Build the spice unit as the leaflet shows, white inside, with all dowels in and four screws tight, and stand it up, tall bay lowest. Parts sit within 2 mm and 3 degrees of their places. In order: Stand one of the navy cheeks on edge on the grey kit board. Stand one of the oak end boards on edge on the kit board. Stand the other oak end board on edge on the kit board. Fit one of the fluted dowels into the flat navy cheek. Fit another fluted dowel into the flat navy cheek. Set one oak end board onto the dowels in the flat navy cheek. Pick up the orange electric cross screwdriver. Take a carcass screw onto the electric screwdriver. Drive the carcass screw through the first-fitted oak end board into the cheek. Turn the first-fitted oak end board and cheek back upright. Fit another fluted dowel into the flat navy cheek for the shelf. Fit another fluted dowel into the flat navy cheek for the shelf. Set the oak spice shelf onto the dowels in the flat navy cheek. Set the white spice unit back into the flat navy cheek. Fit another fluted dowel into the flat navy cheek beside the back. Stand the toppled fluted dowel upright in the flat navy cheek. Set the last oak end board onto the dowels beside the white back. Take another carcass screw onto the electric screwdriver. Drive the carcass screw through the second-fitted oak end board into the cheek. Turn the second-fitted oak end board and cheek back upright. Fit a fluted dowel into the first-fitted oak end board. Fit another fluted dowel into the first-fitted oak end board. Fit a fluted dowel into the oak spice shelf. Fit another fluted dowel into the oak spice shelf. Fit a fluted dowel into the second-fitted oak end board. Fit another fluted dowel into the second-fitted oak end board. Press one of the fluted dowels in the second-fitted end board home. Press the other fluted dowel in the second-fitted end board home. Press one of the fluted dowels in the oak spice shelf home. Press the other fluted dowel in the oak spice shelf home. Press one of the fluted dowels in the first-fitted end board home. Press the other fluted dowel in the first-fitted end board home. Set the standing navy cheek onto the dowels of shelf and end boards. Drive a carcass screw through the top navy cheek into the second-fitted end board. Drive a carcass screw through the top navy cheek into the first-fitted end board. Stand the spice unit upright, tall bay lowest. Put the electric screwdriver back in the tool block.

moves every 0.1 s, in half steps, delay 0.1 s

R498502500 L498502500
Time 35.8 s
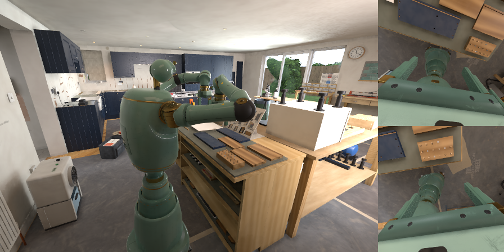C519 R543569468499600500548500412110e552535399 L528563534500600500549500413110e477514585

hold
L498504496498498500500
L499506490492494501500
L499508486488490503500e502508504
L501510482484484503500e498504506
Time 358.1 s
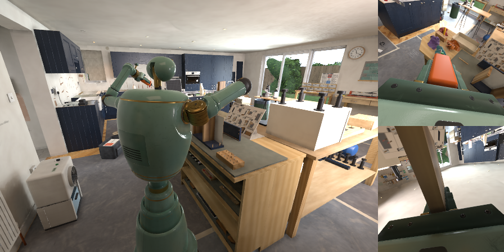C519 R569545572558500582418500558018e572518470 L409519622546549574584503446042e348549553

B489545435
B489545436
B488546434
B489544437
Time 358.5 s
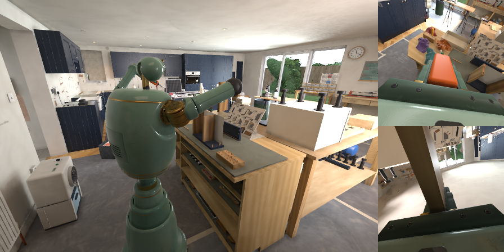C519 R570545554572500569431500572018e553518453 L423519633560549563572503430042e350549577

B489543438
R502502498 B489542440
B490538446
B491536449
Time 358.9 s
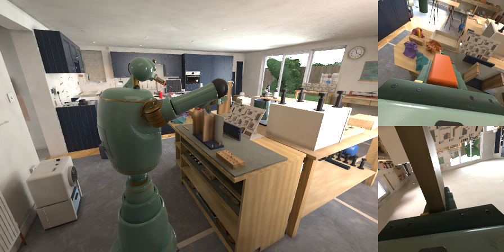C519 R568545536584500554446500584018e533518440 L438519642570549551558502418042e356549600

B492532455
B493526462
B494522468
B495517475
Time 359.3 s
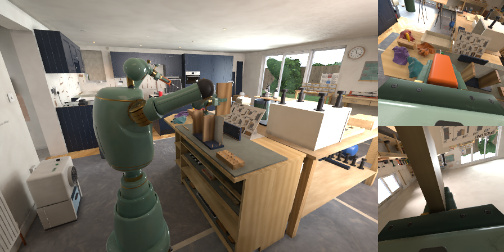C519 R564545524591500542458500591018e516518433 L450519647577549541546502411042e364549616

B496511483
B498506492
hold
hold
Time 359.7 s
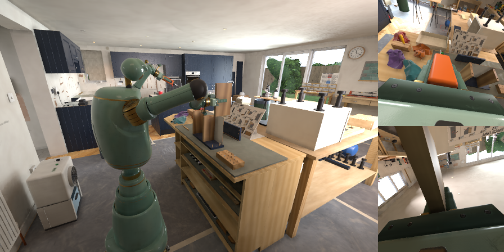C519 R562545518593500537463500593018e510518431 L455519648579549537541502409042e367549622

hold
hold
hold
R498514500
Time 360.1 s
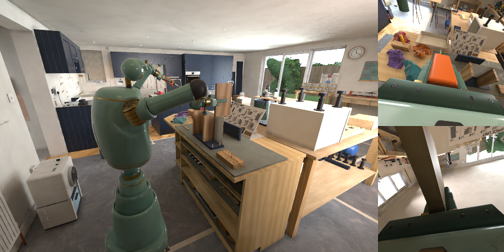C519 R563545518593500537463500593018e510518431 L455519648579549537541503409042e367549622

R498530504
R497552508
R497570510
R497582512e514546529
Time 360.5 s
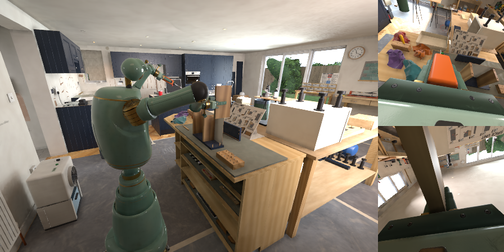C519 R562549519593500537463500593018e511522433 L455519647579549537541503409042e367549622

R497586514500498500500e512550531
R497586514e510552529
R497588512e508556531
R497588512e504554532
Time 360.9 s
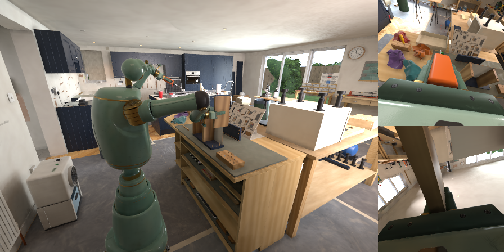C519 R562570523593500538462500593018e514533439 L455519648579549537541502409042e367549622

R495586514e502566524
R495584514500498500500e501574518
R495580512
R495564514
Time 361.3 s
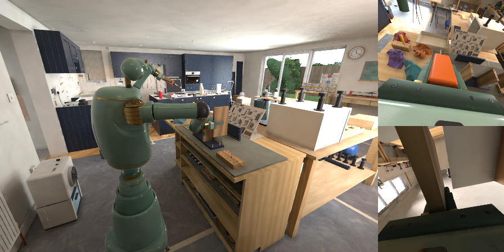C519 R562588526593500538462500593018e515548445 L455519648579549537541503409042e367549622

R493548514
R493532510
R496518506
hold
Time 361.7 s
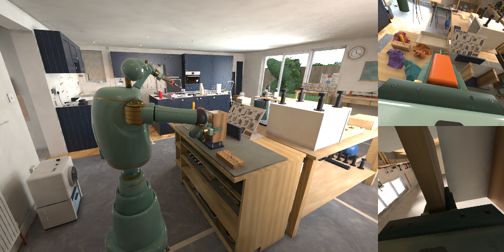C519 R561599529592500538462500592018e513556450 L455519648579549537541502409042e367549622

hold
hold
R498502498502500500500
hold
R498506500
